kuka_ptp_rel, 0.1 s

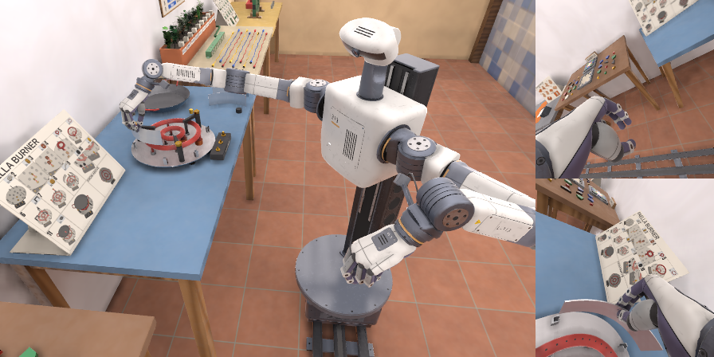R joints 86 60 -64 52 95 -68 -30, 669 -534 169, 9 3 -99, 94 31 10, 0, tips 15 42 124, 24 52 126, 7 54 125, -10 43 56, -22 42 51. L joints 78 96 -52 117 102 -75 4, 421 410 222, 0 -1 -100, -94 34 0, 25, tips 15 -27 124, 24 -67 126, 7 -67 126, -10 -40 66, -21 -40 60. Torso joints 575. Base. Camera 802 681 819, -39 -68 -63, -86 50 -1

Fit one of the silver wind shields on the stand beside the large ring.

R: PTP_REL {A1 -1.40, A2 -0.35, A3 0.44, A4 -0.63, A5 0.78, A6 0.65, A7 -1.36}
L: PTP_REL {A1 -0.05, A2 0.01, A3 -0.08, A4 -0.10, A5 0.02, A6 0.08, A7 -0.12}
L: GRIP(24.8)
